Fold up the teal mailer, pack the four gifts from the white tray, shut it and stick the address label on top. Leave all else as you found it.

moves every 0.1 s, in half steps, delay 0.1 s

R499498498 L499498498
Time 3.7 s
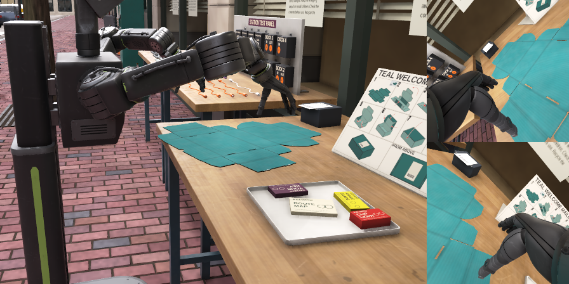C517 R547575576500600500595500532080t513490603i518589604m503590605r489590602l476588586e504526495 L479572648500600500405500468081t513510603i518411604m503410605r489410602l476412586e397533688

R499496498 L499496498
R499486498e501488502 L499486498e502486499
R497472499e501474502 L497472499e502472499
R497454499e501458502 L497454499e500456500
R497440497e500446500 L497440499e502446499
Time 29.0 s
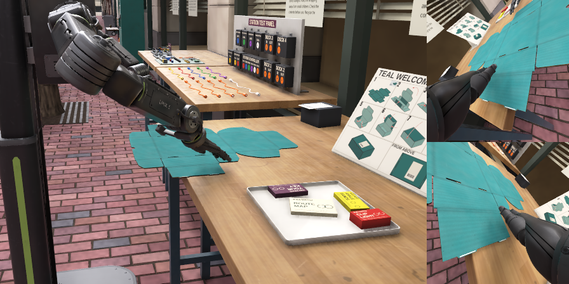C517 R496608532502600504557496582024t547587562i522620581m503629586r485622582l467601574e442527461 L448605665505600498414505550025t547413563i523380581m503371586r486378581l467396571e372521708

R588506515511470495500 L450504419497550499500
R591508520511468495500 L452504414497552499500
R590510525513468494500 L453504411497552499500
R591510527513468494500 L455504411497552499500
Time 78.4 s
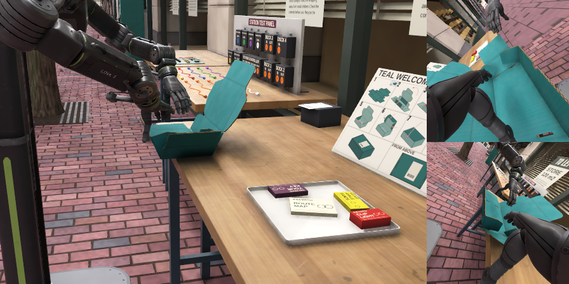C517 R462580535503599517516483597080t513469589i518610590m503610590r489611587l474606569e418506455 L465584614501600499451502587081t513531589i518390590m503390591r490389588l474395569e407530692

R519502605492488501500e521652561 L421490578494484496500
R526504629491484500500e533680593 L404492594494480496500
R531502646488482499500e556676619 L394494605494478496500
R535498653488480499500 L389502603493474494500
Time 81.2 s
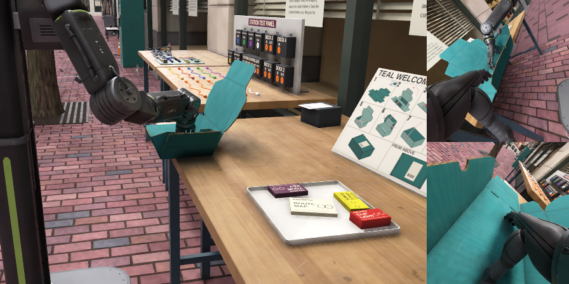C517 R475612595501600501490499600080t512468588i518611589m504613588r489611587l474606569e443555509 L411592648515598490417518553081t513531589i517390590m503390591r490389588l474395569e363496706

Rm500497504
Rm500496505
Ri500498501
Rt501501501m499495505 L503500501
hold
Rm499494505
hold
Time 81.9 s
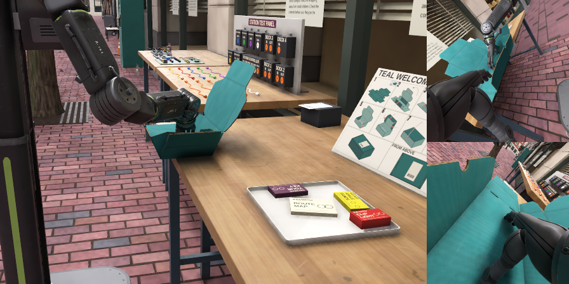C517 R475611595501600502490498600080t513468588i518610590m504613590r489611587l474606569e443555508 L411593648515598490417518553081t513531589i517390590m503390591r490389588l474395569e363496706

hold
Rm499493504 L501508488501498502500
Rm499493504 L499520478502498505500
Rm499493505 L497538460507494510500
Rm499492505 L496552447508492514500
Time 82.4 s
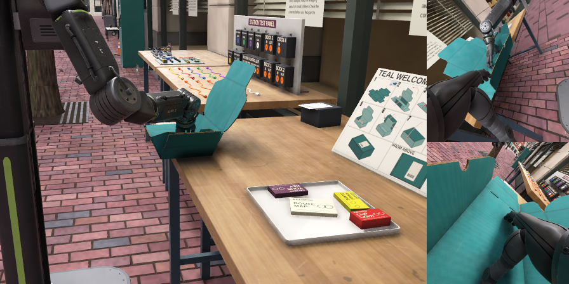C517 R475611595501600502490498599080t513468588i518610590m503612590r489611587l474606569e443555509 L411594646514599491416516552081t513531589i517390590m503390591r490389588l474395569e363497706

L498556442509492516500
Rt500502502m500492506 L504550450508494514500
Rm500491506 L522534470
L543520494503498507500
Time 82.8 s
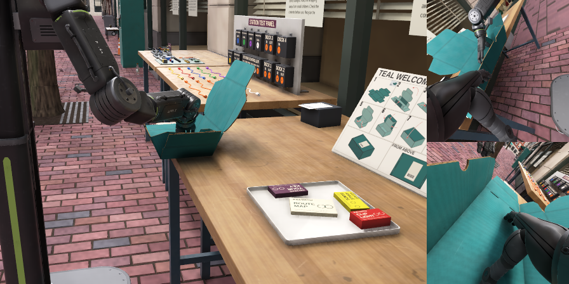C517 R475611595501600502490498599080t513468588i518610590m503612590r489611587l474606569e443555509 L410603639507600496413508549081t513531589i517390590m503390591r490389588l474395569e363510703

L572508518502500504500
Rt501502502i501500500m499490506 L593500530501504502500
L606494531500514500500
L609490523500528500500
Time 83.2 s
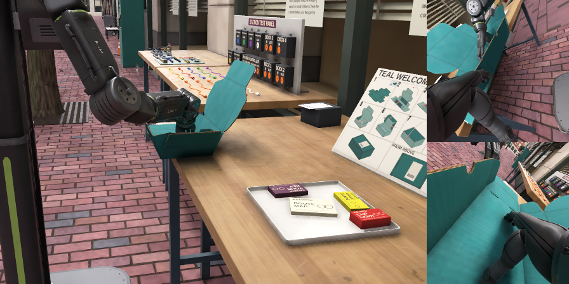C517 R475611595501600502490498600080t512468588i518610590m503612590r489611587l474606569e443555509 L420604641505600497413505550081t513531589i517390590m503390591r490389588l474393568e366515703

Rm500489506 L599490510500540500500
L583488504500548500500
R498516496t501502503m500489507 L570490499500550500500
Ri499500500 L562492496498552501500
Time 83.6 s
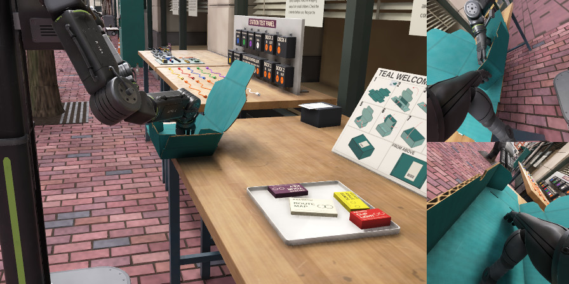C517 R475611595501600502490498599080t513468588i518610590m504612590r489611587l474606569e443555508 L435603642504600496426505567081t513531589i517390590m503391592r490389588l474394569e377515704

Rm499488507 L555494490498552501500m500498499
R498516496 L552498489500550500500
Rt501503503 L544500495504542498500i501498499m500499499
L535502499504532498500i501497498e635434467
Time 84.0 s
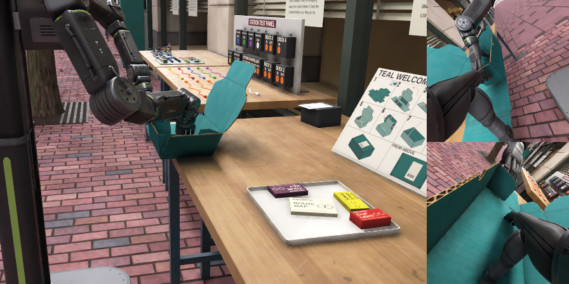C517 R475611595501600502490498599080t513468589i518610590m503612590r489611587l474606569e443555508 L443603640503600493447507584081t513531589i517393591m503389591r490389588l474394569e397509704

Rm500487507 L524502500504526500500i501496498e592454471
Rm499487507 L517504494501522502500e560478477
Rt500503503 L513504490501522502500e542492481
L514512478501528502500e549502473
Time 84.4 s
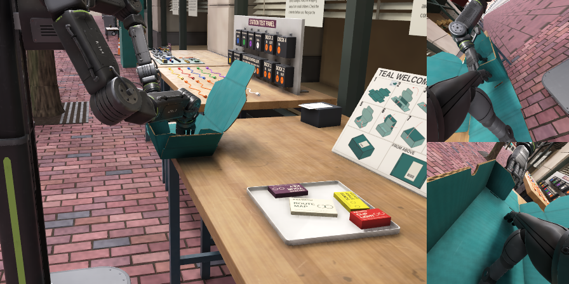C517 R475611595501600502490498599080t513468588i517610590m504612590r489611587l474606569e443555509 L448603640503600495459506591081t513531589i518390590m503389591r490389588l474394569e414500700

Rm499486507 L520520462501536502500i501499499e567510459
L519524454501538502500e572514452
L516524453501534502500e566514452
L508518465501524502500e544510467
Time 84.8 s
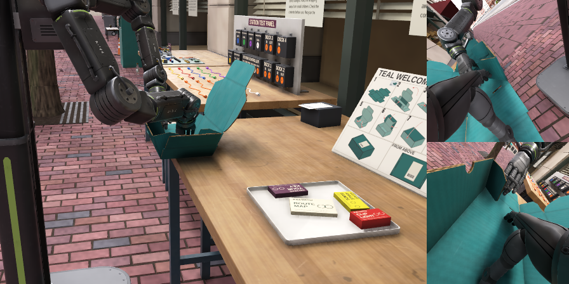C517 R475611595501600502490498599080t513468588i517610590m504612590r489611587l474606569e443555509 L450606635501600494476506597081t513531589i518389589m503389590r490389588l474394569e423501695

L503510479502514499500
Rt500504503m499485507 L500504491
hold
Rt500504504 L501496508500498500500i500501500
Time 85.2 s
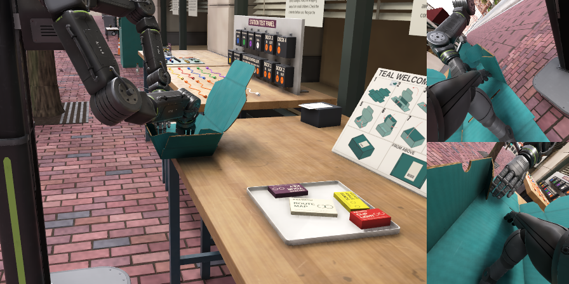C517 R475611595501600502490498599080t513468588i517610590m503612590r489611587l474606569e443555508 L451607632501600495484505599081t513531589i518389589m503389590r490389588l474394569e428503690

Rm499485508 L505492520500494500500
L505484544500488500500
L503478569500482500500
Rm499484508 L498476597500478500500
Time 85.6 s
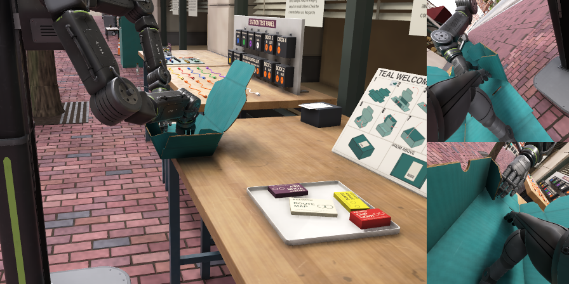C517 R475611595501600502490498599080t513468588i517610590m503612590r489611587l474606569e443555508 L452606635501600495481506598081t513531589i517390589m503389590r490389588l474394569e427501692

L491478621500478500500
L498486635500480500500e406494549
L513494639500484500500i500500501e418508537
Rt500505504m499483508 L528502628501488502500e434524524
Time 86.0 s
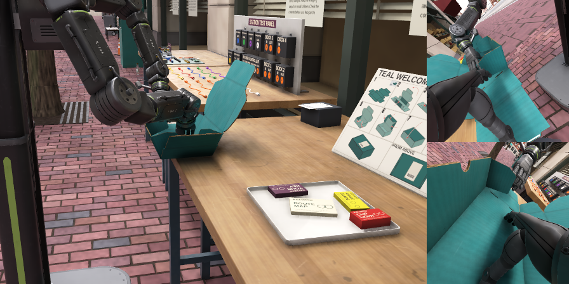C517 R475611595501600502490498599080t513468588i517610590m503612590r489611587l474606569e443555508 L451603654502600494470506595081t513531589i518390589m503389590r490389588l474394569e415498700

L535506611501490502500e461532511
L531506578e476526504
hold
L508502518
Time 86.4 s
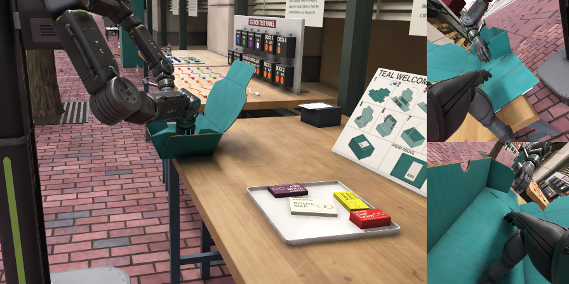C517 R475611595501600502490498599080t513468588i517610590m503611590r489611587l474606569e443555508 L456603670502600494465506593081t513531589i518390590m503389590r490389588l474394569e407502703

Rm499483508
hold
hold
Rm499482508 L535502510e516514491
Rt499505505 L571506520e538528478
